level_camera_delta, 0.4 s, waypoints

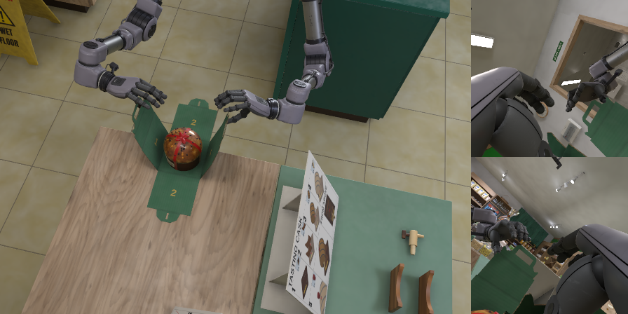R -198 1250 872, 69 62 -37, 60 -78 -19, 96, tips 15 -13 123, 26 106 124, 5 106 126, -16 106 122, -40 102 103. L 27 1257 857, -89 32 -32, 40 88 -25, 70, tips 15 -4 124, 24 -89 125, 5 -89 125, -15 -89 122, -36 -86 110. Base. Camera 1488, 4 87 48, 100 -5 0

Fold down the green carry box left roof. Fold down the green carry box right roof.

R548489465497481509500t500500500i500500500m500500500r500500500l500500500 L457491517485513506499t500500500i500500500m500500500r500500500l499497499
